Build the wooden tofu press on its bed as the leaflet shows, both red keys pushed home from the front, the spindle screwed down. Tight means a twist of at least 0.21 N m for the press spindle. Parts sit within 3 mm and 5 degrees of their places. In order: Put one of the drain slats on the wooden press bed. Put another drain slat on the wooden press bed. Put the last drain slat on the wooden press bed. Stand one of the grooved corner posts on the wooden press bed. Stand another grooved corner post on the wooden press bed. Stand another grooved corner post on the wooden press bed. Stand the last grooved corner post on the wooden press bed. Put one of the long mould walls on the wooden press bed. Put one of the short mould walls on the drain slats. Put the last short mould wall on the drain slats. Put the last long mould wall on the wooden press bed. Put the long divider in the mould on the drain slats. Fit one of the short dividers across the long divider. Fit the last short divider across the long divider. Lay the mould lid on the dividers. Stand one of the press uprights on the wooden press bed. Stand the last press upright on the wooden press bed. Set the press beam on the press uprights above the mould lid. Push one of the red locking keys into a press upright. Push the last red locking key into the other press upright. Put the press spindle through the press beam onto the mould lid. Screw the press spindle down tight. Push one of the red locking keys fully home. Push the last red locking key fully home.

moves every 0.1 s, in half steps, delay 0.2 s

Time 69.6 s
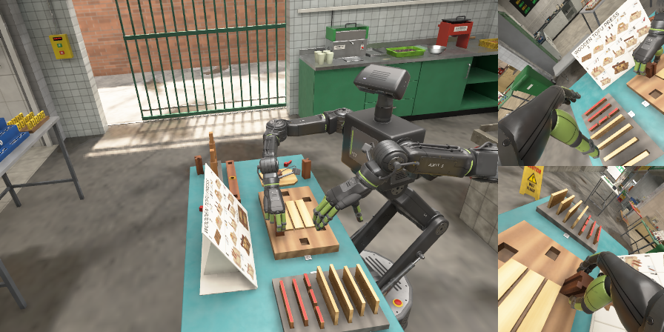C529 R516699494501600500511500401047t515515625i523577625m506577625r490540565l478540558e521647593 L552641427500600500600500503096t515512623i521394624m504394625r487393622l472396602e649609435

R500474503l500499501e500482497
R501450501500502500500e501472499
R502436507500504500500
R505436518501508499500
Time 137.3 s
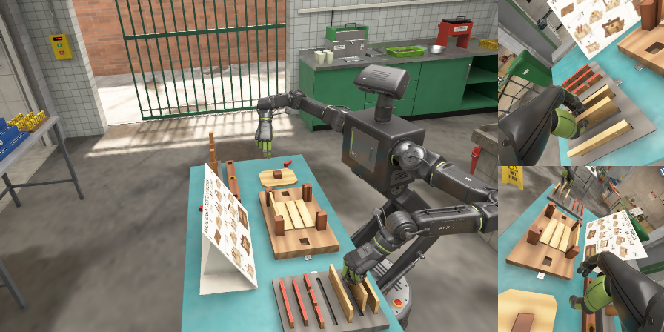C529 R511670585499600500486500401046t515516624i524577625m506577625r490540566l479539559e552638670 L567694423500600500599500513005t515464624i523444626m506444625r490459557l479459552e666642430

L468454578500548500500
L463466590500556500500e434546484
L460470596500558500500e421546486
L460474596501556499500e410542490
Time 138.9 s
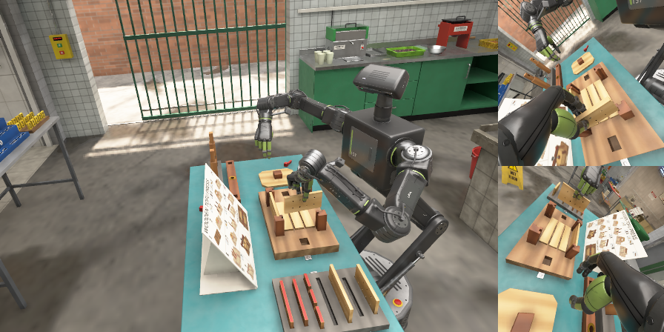C529 R510671586499600500486500401046t515516624i524577625m506577625r490540566l479539559e552638671 L537668495500600499520499402005t515464624i523444626m506444625r490457556l478458551e595661441

L501518501
hold
hold
L503498500500500500500
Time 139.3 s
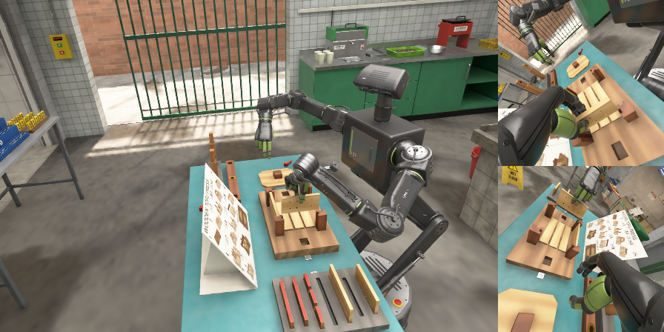C529 R510671585499600500486500401046t515516624i524577625m506577625r490540566l479539559e552638671 L536673498500600499513499401005t515464624i523444626m506444625r490457556l478458551e592663444

hold
hold
L503498497
L504498496
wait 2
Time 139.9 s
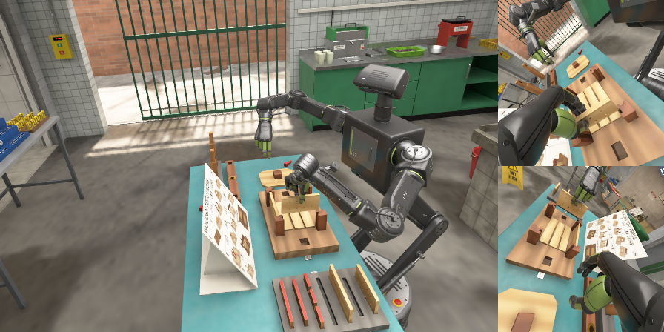C529 R510671585499600500486500401046t515516624i524577625m506577625r490540566l479539559e552638671 L536673497500600499513499401005t515464624i523444626m506444625r490457556l478458551e592663444

hold
hold
Lt501483494i498510496
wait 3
L503512500497502497500
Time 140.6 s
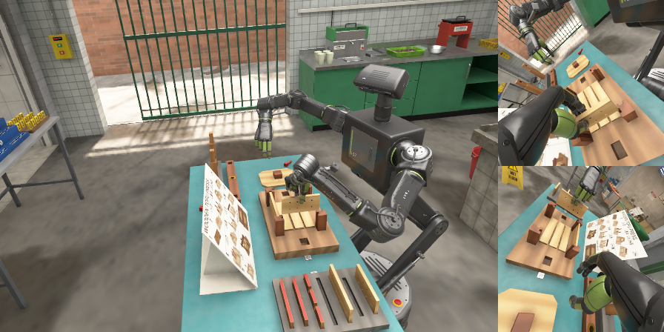C529 R510671585499600500486500401046t515516624i524577625m506577625r490540566l479539559e552638671 L536673497500600499513499401005t515464624i523445625m506444625r490457556l478458551e592663443

L503524500496502496500e500500500
L503524500
L503516500
L503512500
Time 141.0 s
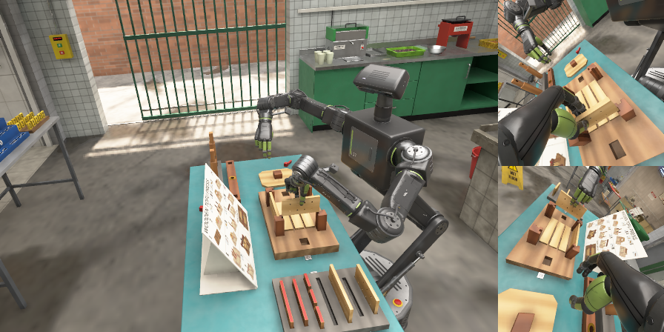C529 R510671585499600500486500401046t515516624i524577625m506577625r490540566l479539559e552638671 L536676497502600497512497401005t514464624i523445625m506444625r490457556l478458551e592664444

L503506500
hold
hold
hold
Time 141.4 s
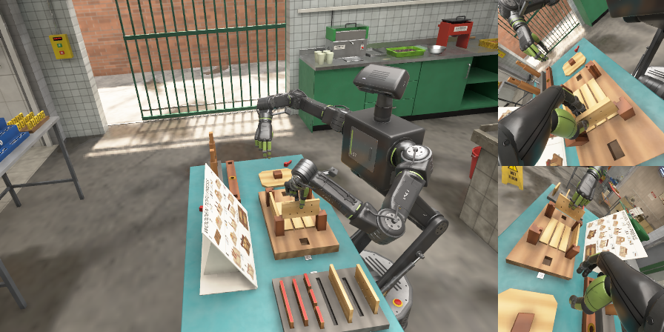C529 R510671585499600500486500401046t515516624i524577625m506577625r490540566l479539559e552638671 L536679497502600497512497401005t515464624i523445625m506444625r490457556l478458551e593665443

L503518497
L503538497
L504550498
L503550500
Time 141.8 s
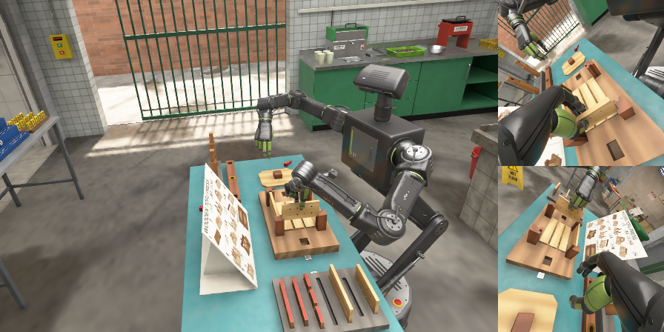C529 R510671586499600500486500401046t515516624i524577625m506577625r490540566l479539559e552638671 L536682497502600497513497401005t514464624i523445625m506444625r490457556l478458551e593666443

L503546500
L503540500
L501528499
L501516499t501487496i499507498m500506498
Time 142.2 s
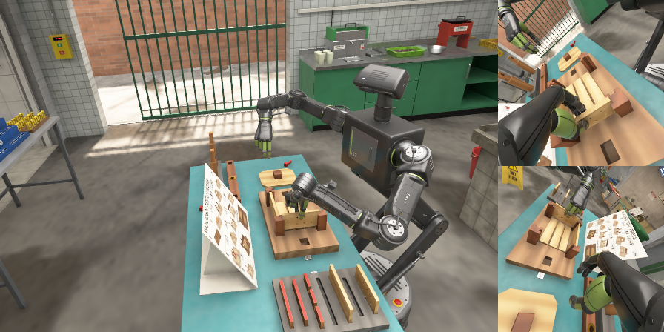C529 R510671585499600500486500401046t515516624i524577625m506577625r490540566l479539559e552638671 L536692497502600497513497401005t515464624i523445625m506444625r490457556l478458551e596671443

L503506500t500496499i500502499m500502499
Lt500501500i500499500m500499500
Lt500503500i500497500m500497500
Lt500505500i500495500m500495500
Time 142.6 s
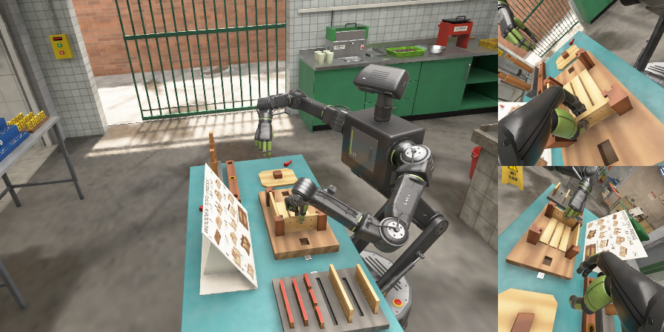C529 R510671585499600500486500401046t515516624i524577625m506577625r490540566l479539559e552638671 L536696497502600497513497401007t514465624i523444626m506444626r490457556l478458551e597673443

Lt500506500i500492500m500492500r500502504l500501504
Lt501503500i500494500m500495500r500501504l500501503
Li500497500r500502507l501502506
Ll500500503
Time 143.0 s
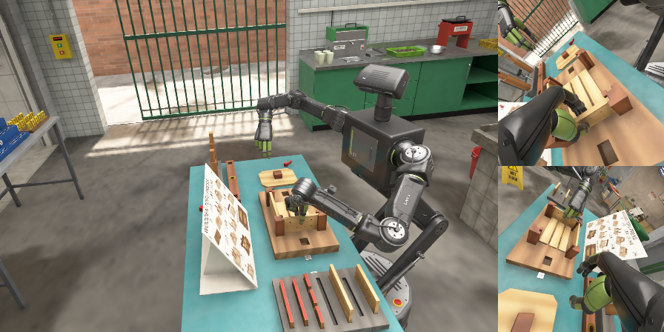C529 R510671585499600500486500401046t515516624i524577625m506577625r490540566l479539559e552638671 L536696497502600497513497401019t514471624i523437626m506437626r490458558l478459553e597673443

Lt500499500r500500504l500500503
Lr500500502l500500502
Lr500500502
hold
R503494500 L501494499r500500502l501500501
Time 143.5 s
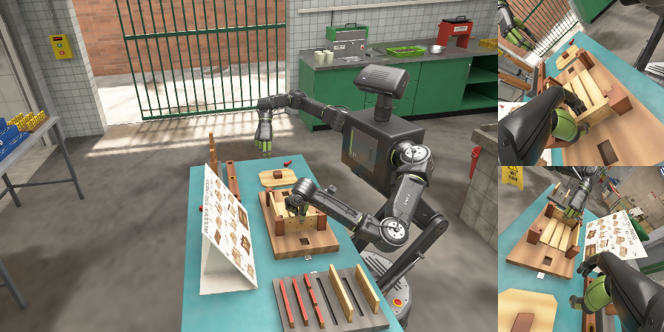C529 R510671585499600500486500401046t515516624i524577625m506577625r490540566l479539559e552638671 L536696497502600497513497401020t515471624i523436626m506436626r490459564l478460557e597673443

R503472500 L501472499
R501450499 L505448494500496500500
R503438497 L521450468500480500500l500501501
R504438498 L537466437500464500500
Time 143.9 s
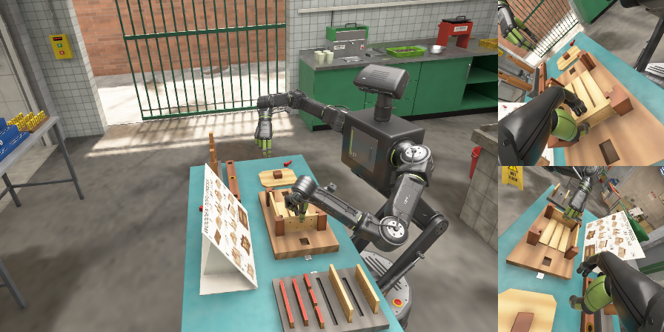C529 R510669586499600500486500401046t515516624i524577625m506577625r490540566l479539559e552638670 L536694497502600497513497401019t515470624i523436626m506436626r490459566l479460559e597672443

R503452497 L552484415501450501500
R501472499501500499500 L555496407501444501500
R500490500e497488495 L555502405501444501500
L554502406500444500500e628468464
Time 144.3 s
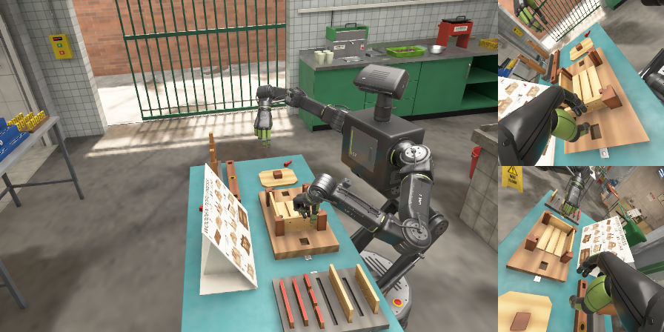C529 R510656585499600500486500401046t515516624i524577625m506577625r490540566l479539559e550635668 L544686483502600498541498409019t515470624i523436626m506436626r490459566l479461560e609669435

L554500406499442501500
L554500406499442501500
L554500406500444500500
L553500408501444501500
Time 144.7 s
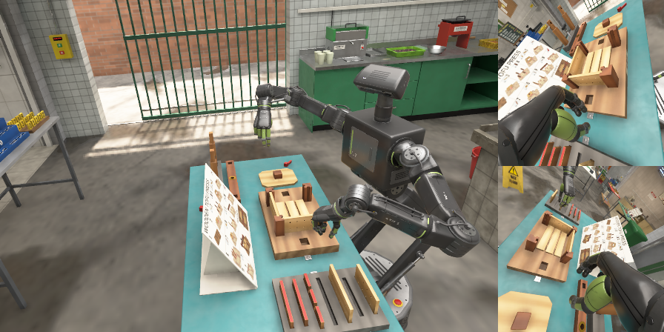C529 R510656585500600500486500401046t515516624i524577625m506577625r490540566l479539559e550633668 L556687463501600499576498435019t515470624i523436626m506436626r490459566l479461560e637663427

L554500406499442501500
L554500406499442501500
L553500410499446501500
L550502416499448501500
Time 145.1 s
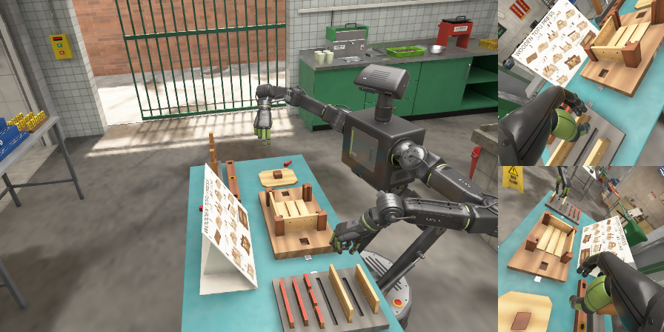C529 R510656585500600500486500401046t515516624i524577625m506577625r490540566l479539559e550633668 L567687442500600499596499472019t515470624i523436626m506436626r490459566l479461560e661647428

L541510430499456501500
L531518447500468500500
L518522471500482500500
L506522490
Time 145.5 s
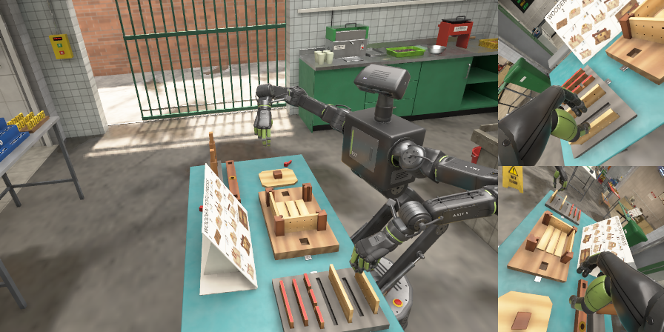C529 R510656586500600500486500401046t515516624i524577625m506577625r490540566l479539559e550633668 L576689426499600500600501507019t515470624i523436626m506436626r490459566l479461560e674631435

hold
L499502501
hold
hold
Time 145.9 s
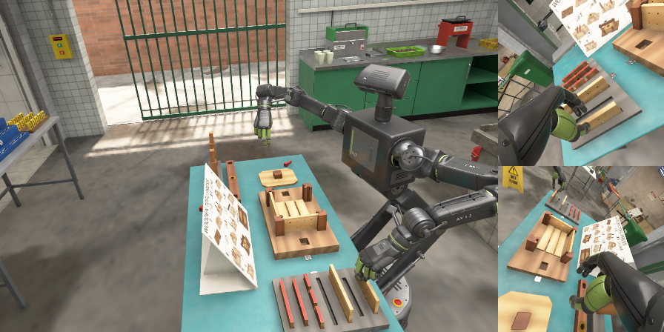C529 R510656585500600500486500401046t515516624i524577625m506577625r490540566l479539559e550633668 L578692423499600500599501512019t515470624i523436626m506436626r490459566l479461560e675629436

hold
hold
L499500501
R499500501
L499498501
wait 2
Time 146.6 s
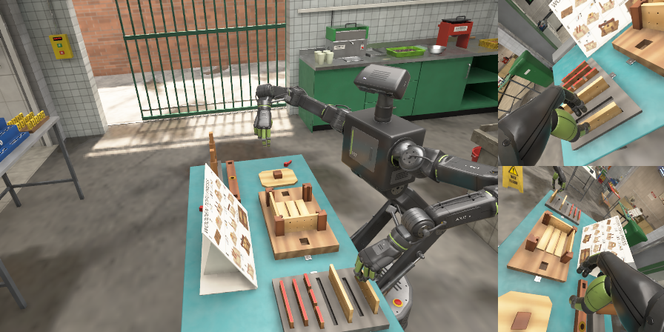C529 R510656585500600500486500401046t515516624i524577625m506577625r490540566l479539559e550633668 L577693423499600499599501512019t515470624i523436626m506436626r490459566l479461560e675629435

L500514503500498500500
L500530503
L500538503
L501536501t500495500i501506500m500506500
L501526501
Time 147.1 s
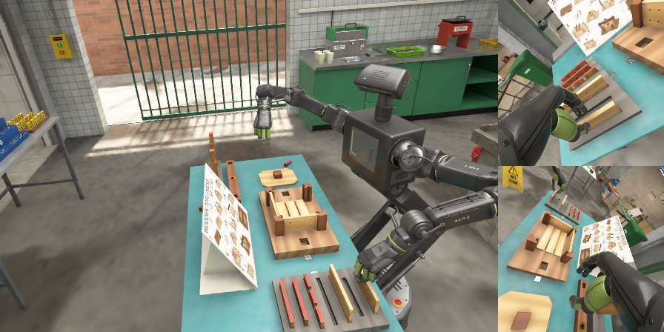C529 R510656586500600500486500401046t515516624i524577625m506577625r490540566l479539559e550633668 L577695424499600499599501513019t515470624i523436626m506436626r490459566l479461560e674630435

L500514500t500495500i500506500m500506500
L500506500t500495500i500507500m500506500
Lt500495500i500506500m500506500
Lt500499499i500502499m500502499
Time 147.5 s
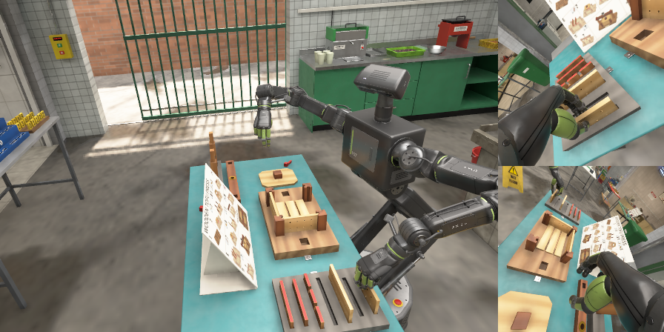C529 R510656585500600500486500401046t515516624i524577625m506577625r490540566l479539559e550633668 L577702424499600499599501513009t515466625i524441626m506442626r490459566l479461560e673631434

Lt501491497i499503498m500503498r500500499l500499499
Lt502484494i498506497m500505496r500500497l501500497
Lt502481493i498508497m499508496
R500494500 L500494503i498509497m499508496r500500497l501500497
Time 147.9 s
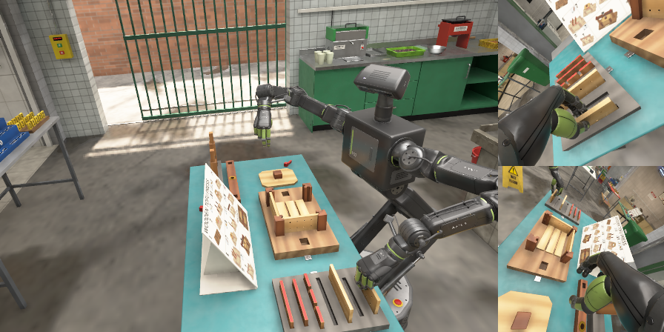C529 R510656586500600500486500401046t515516624i524577625m506577625r490540566l479539559e550633668 L577702424499600499599501513007t515466625i524444626m506444626r490459566l479461560e673632434

R501478501 L499472504m499509496r500500497l501500497
R501460501 L495446509500502500500
R501450501 L486432533500514500500r500500497l500500498
R500450500 L475428564500528500500r500500497l500500498
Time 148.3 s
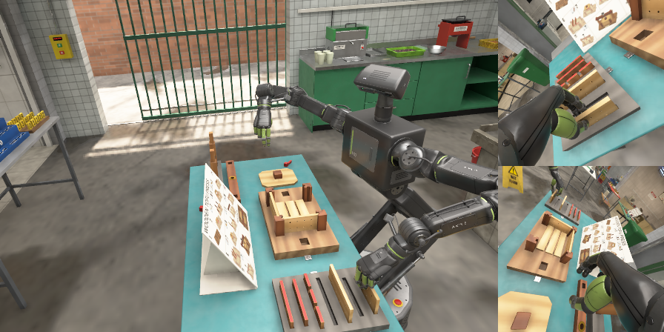C529 R510654585500600500486500401046t515516624i524577625m506577625r490540566l479539559e550633668 L577700424499600499599501513005t515464624i524444626m506444625r490459562l479461556e673631434

R500464500 L467428586501536499500
R499478501 L460430596501540499500r500499497l500499498
R499488501 L458436602500540500500
L459444603500540500500e406596467
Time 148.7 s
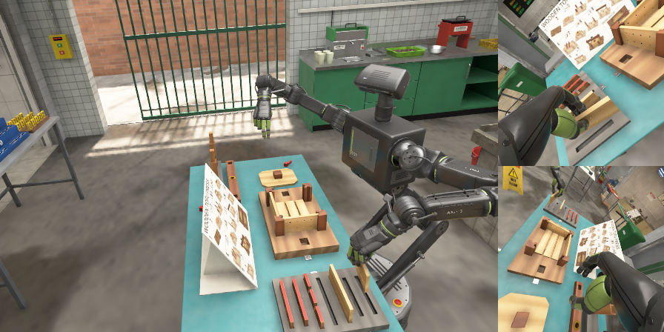C529 R510645585500600500486500401046t515516624i524577625m506577625r490540566l479539559e548630665 L573685436500600499600500496005t515464624i524444626m506444626r491460559l479461553e672634433

L458452607501542499500r499499499l500499499e378594475
L456460610501544499500
L454470615500542500500
L456480616500542500500i498510496r500499499l500499499
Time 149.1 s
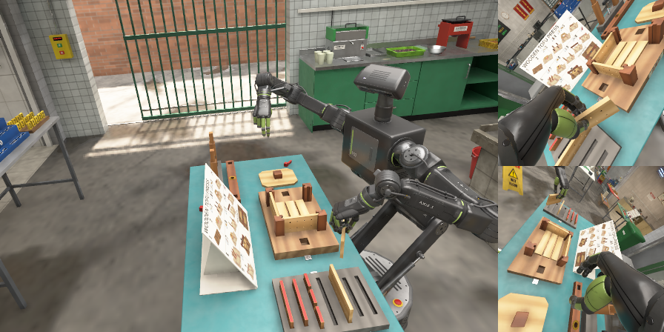C529 R510643585500600500486500401046t515516624i524577625m506577625r490540566l479539559e547629665 L564673458500600499594500466005t515464624i524444626m506444626r490459557l479460552e652653427

L456488616501542501500
L456494616503542500500
L457496617501542501500
L456494616501540501500
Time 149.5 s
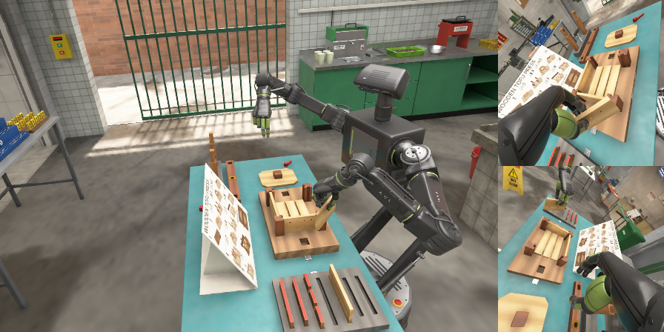C529 R510643585500600500486500401046t515516624i524577625m506577625r490540566l479539559e547629665 L554669482500600499579500438005t515464624i524444626m506444626r490458556l478458551e622663429

L457494614500540500500
L457492614500540500500
L457490614501540501500
L457490614501540501500
